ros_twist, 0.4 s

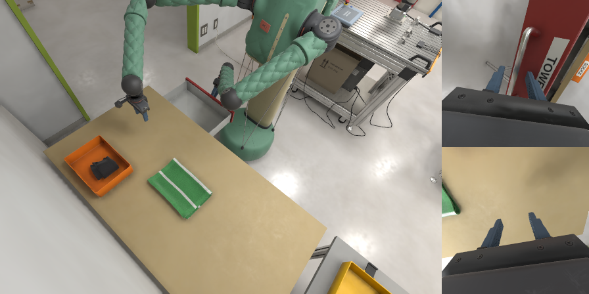R 892 -219 971, 0 0 -100, 0 -100 0, 55. L 336 -205 715, 71 9 -70, 70 3 72, 45. Base. Camera 1229 491 1924, -44 -27 -86, -66 74 10

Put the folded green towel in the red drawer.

right_twist: {linear: {x: 0.000, y: 0.000, z: 0.000}, angular: {x: 0.00, y: 0.00, z: 0.00}}
right_gripper: {position: 0.055}
left_twist: {linear: {x: -0.017, y: 0.046, z: 0.170}, angular: {x: -0.07, y: 0.63, z: -0.10}}
left_gripper: {position: 0.045}
cmd_vel: {linear: {x: 0.000, y: 0.000}, angular: {z: 0.000}}
